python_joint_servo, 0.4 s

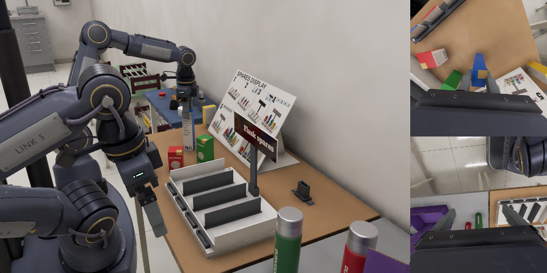R joints -21 -46 -15 111 -33 102 -3, 164 -380 293, 20 0 -98, 0 100 0, 110. L joints 16 25 13 83 -27 73 -35, 496 328 157, 0 0 -100, 62 78 0, 31. Torso joints 465. Base. Camera 64 -886 667, 35 84 -43, 92 -39 -3
right.servo_j([-0.370, -0.805, -0.268, 1.942, -0.576, 1.780, -0.052])
right.gripper.move(0.110)
left.servo_j([0.280, 0.435, 0.218, 1.440, -0.465, 1.274, -0.615])
left.gripper.move(0.031)
torso.move(0.465)
base.move(0.000, 0.000, 0.000)

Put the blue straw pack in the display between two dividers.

left.servo_j([0.276, 0.429, 0.219, 1.432, -0.462, 1.289, -0.617])
left.gripper.move(0.026)
